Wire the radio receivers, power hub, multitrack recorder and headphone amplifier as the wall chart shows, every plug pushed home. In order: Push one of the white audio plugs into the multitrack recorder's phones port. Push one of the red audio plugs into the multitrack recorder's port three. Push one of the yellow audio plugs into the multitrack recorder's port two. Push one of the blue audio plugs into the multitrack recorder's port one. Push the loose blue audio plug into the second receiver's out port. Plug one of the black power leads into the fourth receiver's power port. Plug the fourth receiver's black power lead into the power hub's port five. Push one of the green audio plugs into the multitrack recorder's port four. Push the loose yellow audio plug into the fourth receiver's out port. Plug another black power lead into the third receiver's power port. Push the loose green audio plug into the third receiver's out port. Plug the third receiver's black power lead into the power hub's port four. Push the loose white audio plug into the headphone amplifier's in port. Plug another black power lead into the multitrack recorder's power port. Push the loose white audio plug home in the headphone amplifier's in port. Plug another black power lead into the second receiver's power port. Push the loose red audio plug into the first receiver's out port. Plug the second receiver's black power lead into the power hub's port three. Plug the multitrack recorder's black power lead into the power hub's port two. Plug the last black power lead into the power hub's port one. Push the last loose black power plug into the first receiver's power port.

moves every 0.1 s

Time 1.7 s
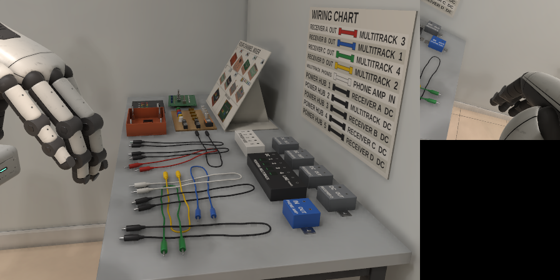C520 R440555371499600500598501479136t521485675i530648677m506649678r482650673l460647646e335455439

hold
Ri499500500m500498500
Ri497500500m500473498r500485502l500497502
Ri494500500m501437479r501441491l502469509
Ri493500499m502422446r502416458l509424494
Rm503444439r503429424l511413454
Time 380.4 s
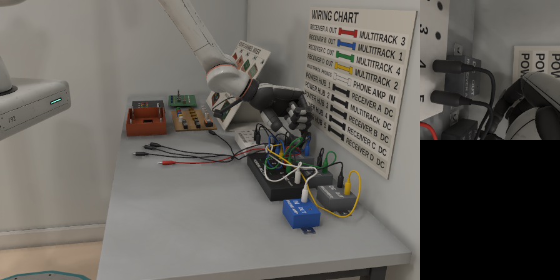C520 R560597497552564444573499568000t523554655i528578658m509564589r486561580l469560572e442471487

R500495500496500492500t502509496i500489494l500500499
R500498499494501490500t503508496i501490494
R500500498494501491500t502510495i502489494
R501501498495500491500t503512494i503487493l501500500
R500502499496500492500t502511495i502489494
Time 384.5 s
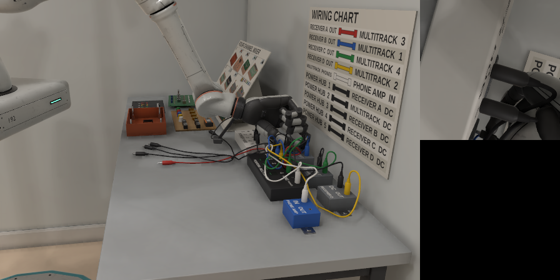C520 R561598496564536432574495567000t523553655i526578658m509564589r486561579l469560572e444484495

hold
hold
hold
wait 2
R495503502497500497500
R495503502496500496500
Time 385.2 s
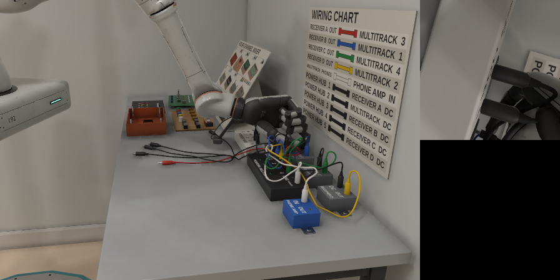C520 R560598496564535431574495567000t523553655i526578658m509564589r486561579l469560572e444485496

R495503501496499496500
R495504501496499497500
R496504501497499497500
R496505501
hold
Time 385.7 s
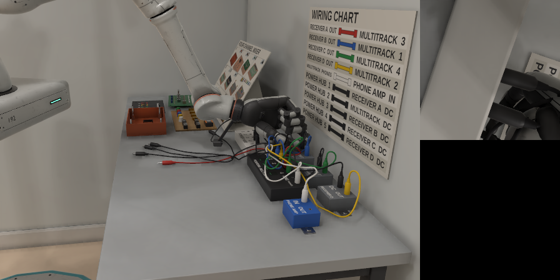C520 R560598497565532431574495567000t523553655i526578658m509564589r486561579l469560572e444486496

hold
hold
R496504500499499499500
R496503500501499501500
R496502500503499502500
R496502500503499502500
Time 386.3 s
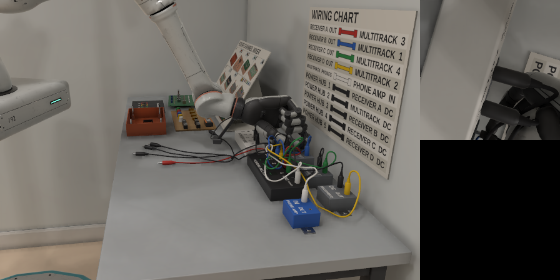C520 R560598497564537432574495567000t523553655i526578658m509564589r486561579l469560572e444484495

R496502500503499503500
R496502500504500504500
R496502499505500505500
R496502500505499505500
hold
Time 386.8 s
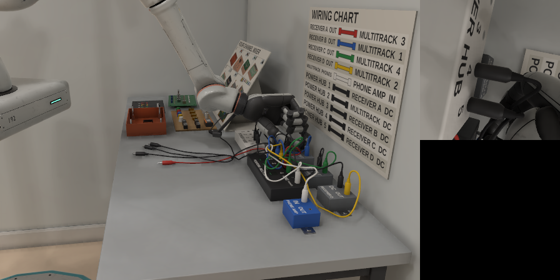C520 R560599497561546435574495567000t522554655i526578658m509564589r486561579l469560572e444480493

R496502500501500501500
hold
hold
hold
hold
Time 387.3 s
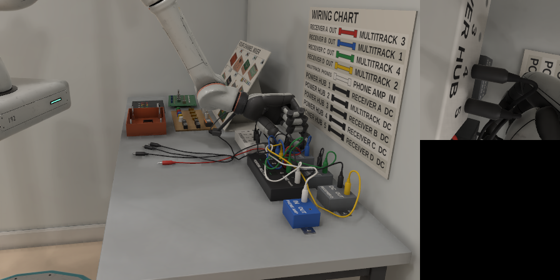C520 R560599497561547436575495566000t522554655i526578658m509564589r486561579l469560572e444480493

R497502499
R497502499501500501500t504519490i504480488m500500501l501499501
R497502498502500502500t506528483i506472481r499500501
R497502498503500504500t507531481i507470478r499500500
R496504498504500505500
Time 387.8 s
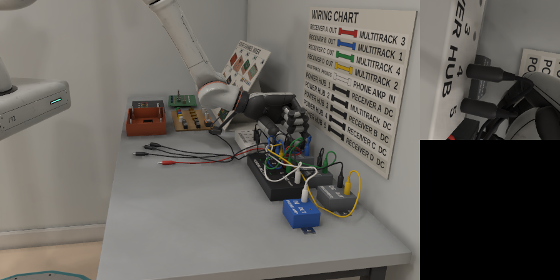C520 R560599497559550437575495566000t522554655i526578658m509564590r485561580l469559573e443478492

R495506498504500504500t507531480i507469477r500500499
R495509497503499503500l500501500
R495511497
R494511498
R494512499
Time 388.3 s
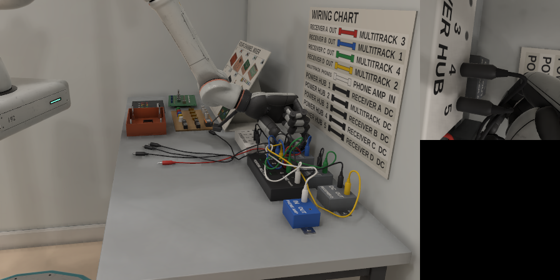C520 R560600497558555440575494566000t521554655i526579659m509564590r486561580l468560572e444478491

R495510498
hold
hold
R495507498
R496503498
R497499499
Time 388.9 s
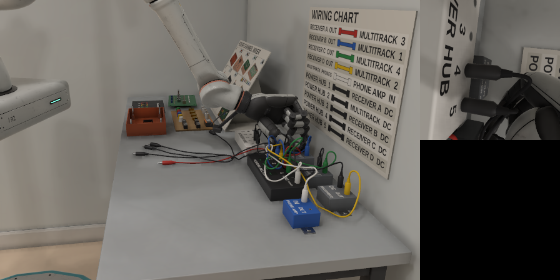C520 R560601497558555440575494566000t521554655i526579659m509564590r486561580l468560572e444478491

R498497499
R498496499
hold
R498496500
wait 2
R497502499
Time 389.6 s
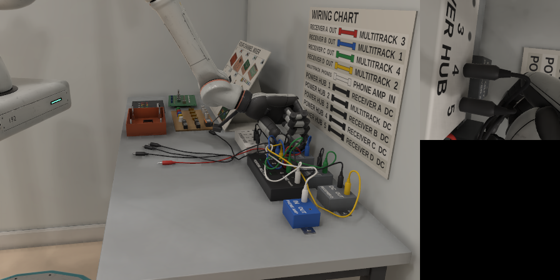C520 R560601497558555440575495566000t521554655i526579659m509564590r486561580l468560572e443477491

R496506498
R496507498
hold
R497505499t506523486i505476483m500499502r500499502l501499502
R498503499t504507495i502493493m500499505r500497509l502497507
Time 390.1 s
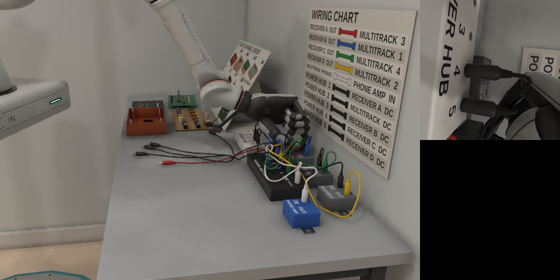C520 R560601497558555440575494566000t521554655i526579659m509564591r486560581l469559573e444478491

R498502499t503495499i499505498m499498513r500498507l501498507
Rt503494499i499507498m499499512r500498510l500498505
R496497501t503493500i499507499m500499509r500499507l500499502
R494489503i499503500r500498505l500500502
R489477505500500501500m500500502r500500502l501500502
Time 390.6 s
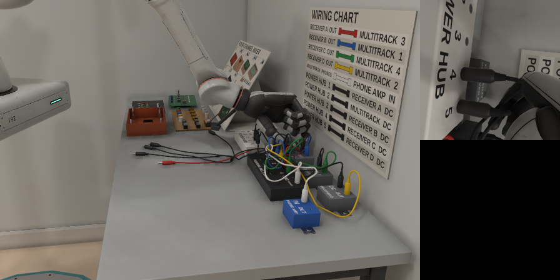C520 R558599498558555440574495567005t525547654i525586656m509562604r486557593l469556581e443476491

R483467507499500503500t499500500i500499500r500500501l501500502
R478458507497501507500t499501500i500499500l501500502
R474457505496501512500l500500502
R473462502496501514500
R474470499497501515500l500499502
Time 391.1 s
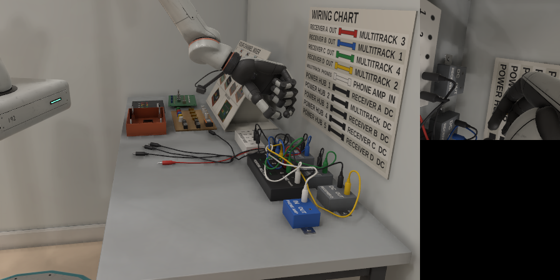C520 R546579500548561436574511566004t524548654i525586657m509562605r486557594l469556583e431456491

R475479498498501515500l501499501
R477484498498501514500
R477490498499500514500
R479493498499500514500
R480494497500499514500
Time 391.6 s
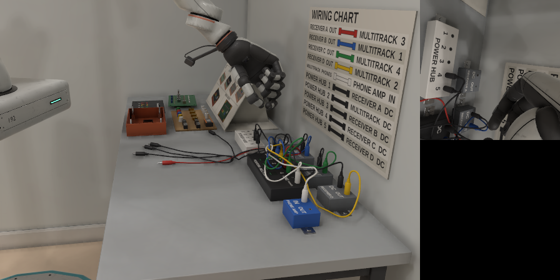C520 R534573499534568435569529566004t524548654i525586657m509562605r486557594l470555584e423446488

R481496498501499514500
R481496497501499514500
R480497497501499514500
R480498497502498515500
R480498497504497517500
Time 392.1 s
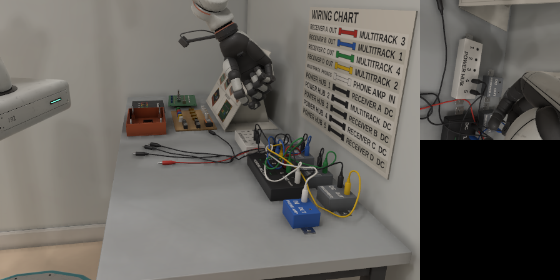C520 R522572498516576437555546570004t524548654i525586657m509562605r486557594l470555584e420443485

R478499497505497519500
R474499496507496521500
R471501495509494523500
R469503495512493525500
R468509494515492525500
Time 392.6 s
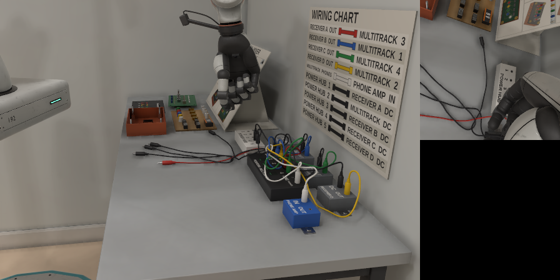C520 R506574497490586450525551582004t524548654i525586657m509562605r486557594l470555584e424444479

R467514493517491524500
R466521492520491523500
R467530492522491521500
R468537492523491518500
R469541492522492514500
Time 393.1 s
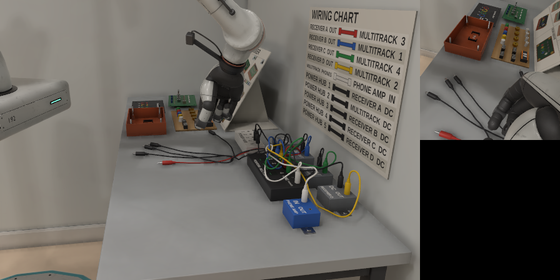C520 R488587496466591477496523597004t524548654i525586657m509562605r486557594l470555584e436457470

R471539493519494510500
R475534494514496506500
R482526496509498503500
R489516497504499501500
R494508498
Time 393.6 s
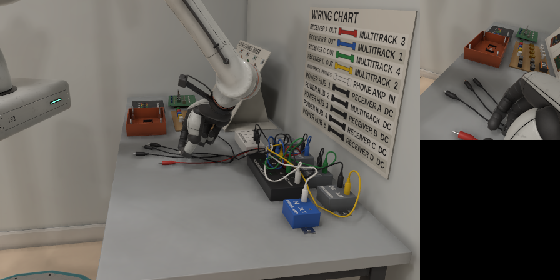C520 R477604494458591495487500599004t524548654i525586657m509562605r486557594l470555584e444469464

R497502499500500500500
hold
hold
R496500500
R493501499
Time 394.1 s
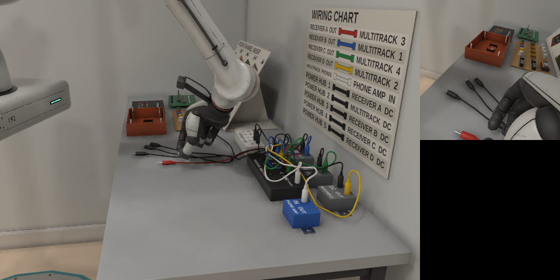C520 R475604494458591495487500599004t524548654i525586657m509562605r486557594l470555584e444469464

R487504498
R483507498
R484511498
R488513498
R493511498
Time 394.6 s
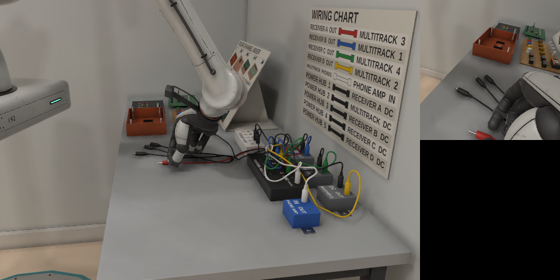C520 R468610493458591495487500599004t524548654i525586657m509562605r486557594l470555584e444469464

R496506499
R499502500
R499500500
hold
Rt500502500i500497500
Rt500504500i501495500
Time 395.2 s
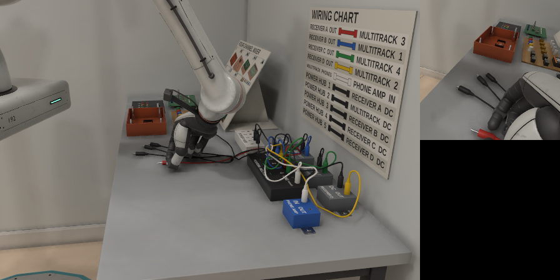C520 R468611493458591495487500599003t524549654i525585657m509562605r486557594l470555584e445470464

Ri501495500
Rt500504501i501495500
Ri500495500m500500501
Rt500498500i500495500
Rt500500499i500498499m500500499r500500499
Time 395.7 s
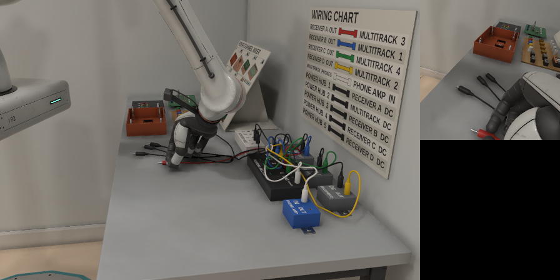C520 R468611493458591495487500599000t524551655i526579658m509561605r486557594l470555584e445470464

Rt501503497i501497497m500500496r500500496l500501497
Rm500499495l501500496
R499497499t500505499i500497499m500500495r500500496l501501496
R499494499t500504499i500497499m500500495r500500496l501501496
R499490499t500503500i500498500m500500496r500500496
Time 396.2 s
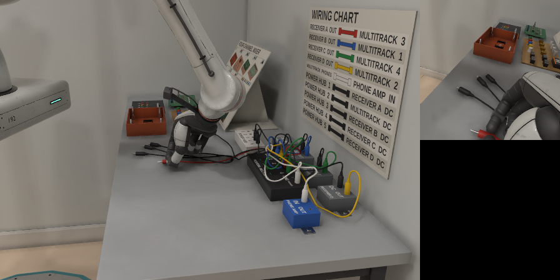C520 R468610493458591495487500599000t524552654i526579657m509561598r486557588l470557579e444469464

R499488500m500501497r500501497l500501497
R499492500r500502498l500500499
hold
hold
hold
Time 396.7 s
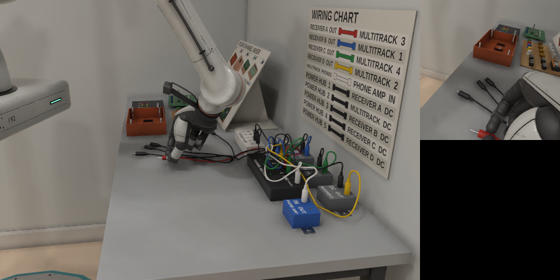C520 R468607493458591495487500599000t524553655i526579657m509562596r486559586l470557577e443467464

R499494499t501503498i501497498m500500501
R500488500499500499500t501505498i501495498m500500498r499501498l500501499
R502479503494500495500i501495497m500501496r499501496l500501497
R505472507488498490500t501506497i501494497m500500496
R510470511482495482500t501507497i501493497m500501496r500501496l500501497
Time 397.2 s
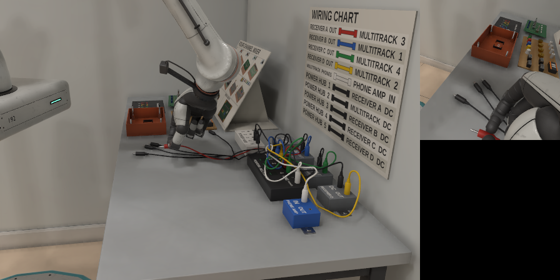C520 R471598495469593482486514598000t525553655i526578657m509563592r485559582l469558574e437457467

R512473513479493476500t501509496i501492496
R512477514479492473500t501510495i502491495m500501498r500502498
R513480513479490472500t501511495i502490494l501500499
R512484511481489476500i502489494m500500499
R511488510483490479500
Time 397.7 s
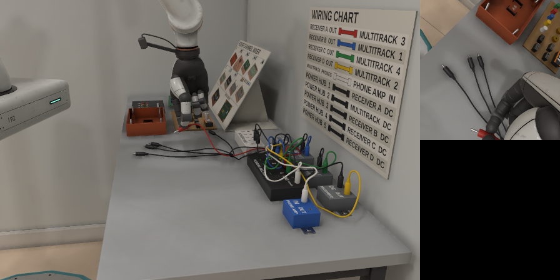C520 R481587499516583446487556582000t524553655i526578657m509564589r486561580l469559572e416439481

R510492508485492482500
R509493507486492484500
R509494507486493486500
R510494507486495487500
R511495506485497487500
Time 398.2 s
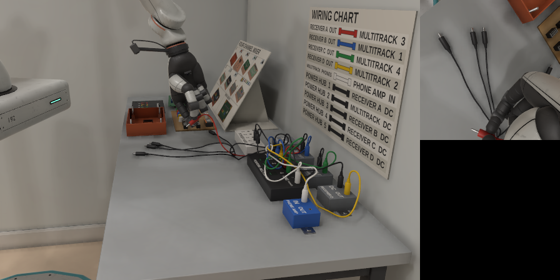C520 R488583502542558430497578563000t524553655i526578657m509564589r486561580l469559572e411438491

R518493508482503487500
R526491511479510485500
R532490513480515479500
R536490514484516472500
R538491514492515468500
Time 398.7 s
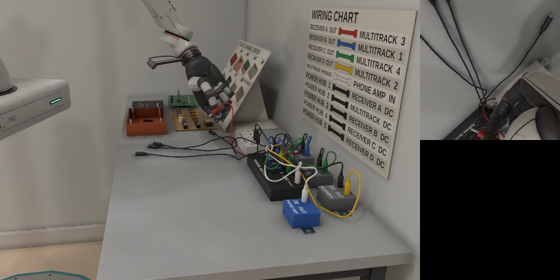C520 R504576507536518408540586533000t524553655i526578657m509564589r486561580l469559572e418454509

R539492512500512466500
R540493511509508467500
R541494510516503469500
R539496508522499474500
R538498505526495480500
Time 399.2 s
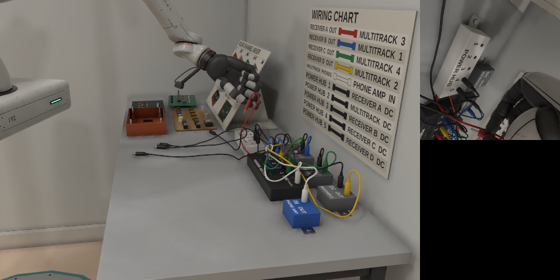C520 R526574514534526410581541543000t524553655i526578657m509564589r486561580l469559572e424464512

R538500502528492485500
R537503499529491490500
R536506495528490495500
R535509492525489499500
R533517491519491501500
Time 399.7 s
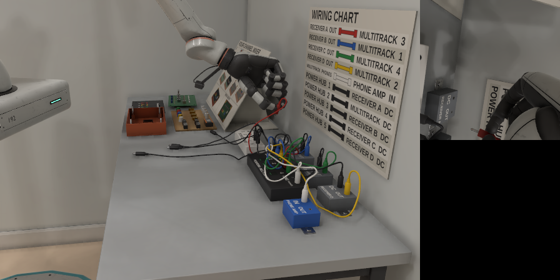C520 R545578515550557435576507564000t524553655i526578657m509564589r486561580l469559572e429458499

R532523492513494501500
R528527495
R521526497503498500500
R513520499
R508511498
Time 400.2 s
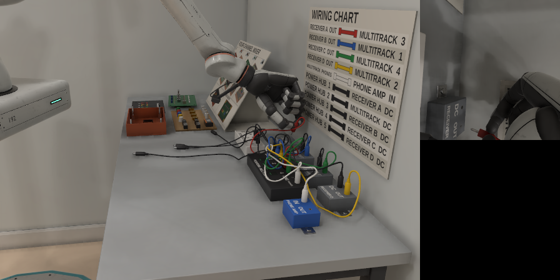C520 R559592514551566445573501569000t524553655i526578657m509564589r486561580l469559572e438470495

R503504498
Rr500500499
Rt501508497i502492496
R499500498500500499500t501506498i501494497l500501500
hold
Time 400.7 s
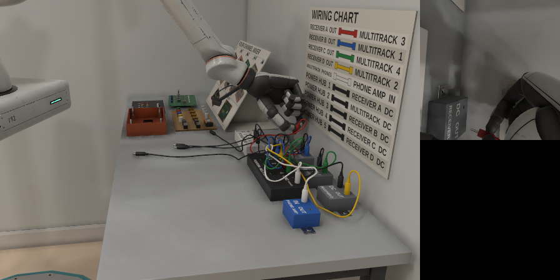C520 R560593514552565445573500569000t524553655i526578657m509564589r486561579l469559572e439471495

R499499499
hold
Rt501506497
R499503500t501507497i502492496
R499507500
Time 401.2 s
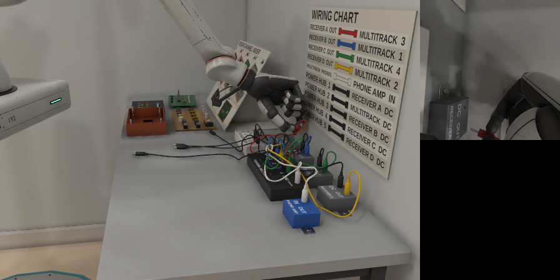C520 R560594514552565445573500569000t524553655i526578657m509564589r486561579l468560572e439472495

R500508499
R501505499
R499503498
R497501497
R498499498
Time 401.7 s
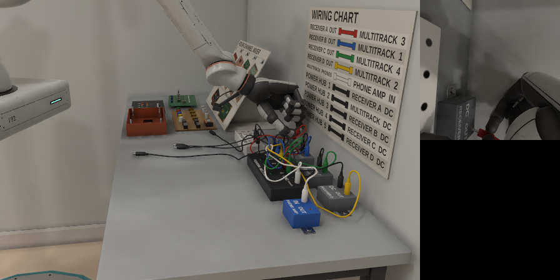C520 R560597513552565445573500569000t525553655i527578657m509564589r486561579l468560572e440474495

R501499500t501508496
R500500500
R497500498
R497499499t501507497
R498500501t501508496
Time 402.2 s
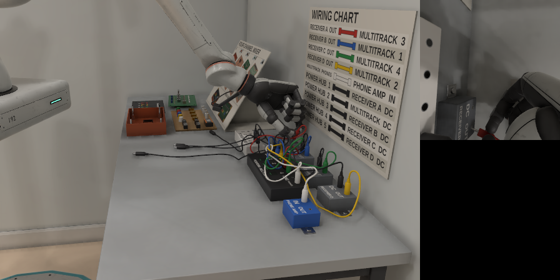C520 R560597513553565445573499569000t525553655i527578657m509564589r486561579l468560572e440474495

R497500502
R496500502
R495499503t501509496i501490495
R494500504t502511495i502489494
R494500504t502512494i502487493
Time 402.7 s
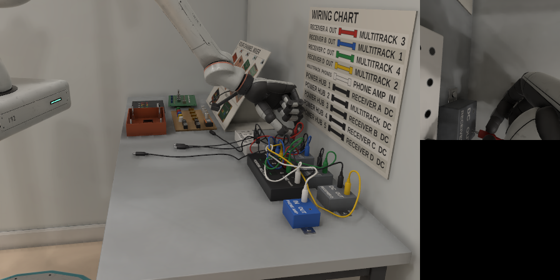C520 R558597515553565445573499569000t524553655i527579658m509564589r486561579l468560572e440474496

R494500504t503514493i503486491
R495501503t503515492i503484490
R497501501
hold
hold
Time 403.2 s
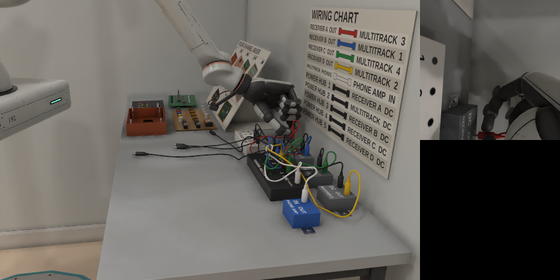C520 R557597517553565445573499569000t524554655i534578658m509564589r486561579l468560572e439474497

hold
R498500496
R499500495t504513493i494487491
Rt504512494i494487492
Rt505511494i496488492
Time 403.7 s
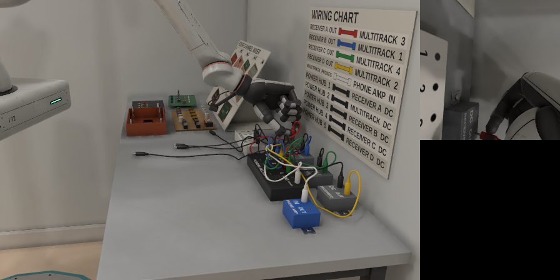C520 R557598515552565445573499569000t524552655i526578657m509564589r486561579l468560572e439474497

R499500499t505511495i502491495
R500502500t503509495i501492496
Rt503508496i501493497
R498501499t502509496i501492496
hold
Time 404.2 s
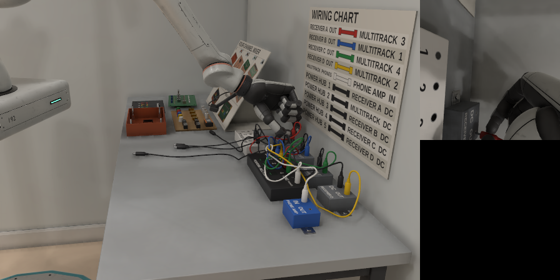C520 R557598516553565445573499569000t525553655i526579658m509564589r486561579l468560572e440474497

Rt503510495i502491495
Rt502511495i502490495
hold
Rt502513493i502488493m500500501r500500501l501499501
R497502500t504522488i504479487m500500502r500499502l501499502
R496504501t505530481i506472480r500500501l501499501
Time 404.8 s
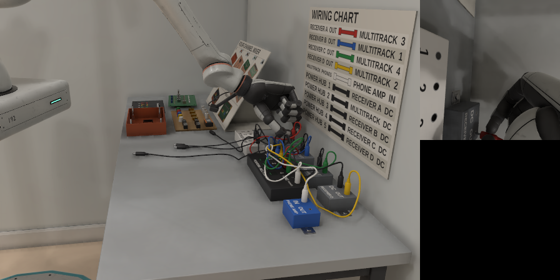C520 R557598516553565445573499569000t525553655i526579658m509564590r486561580l469559573e440474497

R495507501i507471480m500501500
R495510500t505531481i506471479m500500499r499501499l500500499
R496510498
R496511497m500500499r500500499l500501499
R495512498
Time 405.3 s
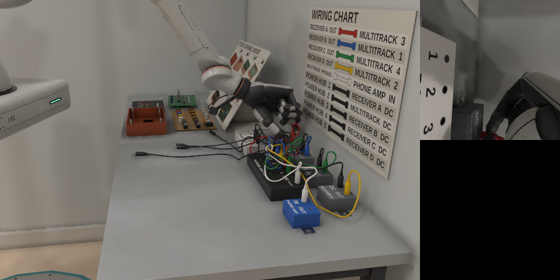C520 R557600516553565445573499569000t524554655i526579658m509564590r485561580l468559573e440476498

R495510499t505530481i507469478r500500499
hold
R495509498
hold
hold
R497504499
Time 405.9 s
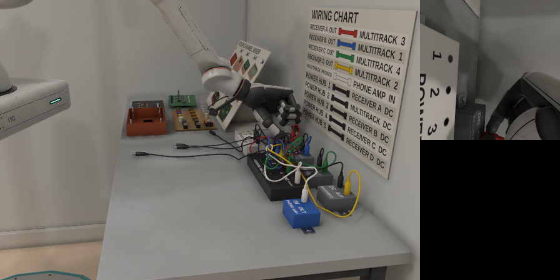C520 R557601516553565445573498569000t524554655i526579658m509564589r486561579l468560572e440476498

R498500499
R498497500
R499495500
R499494500
hold
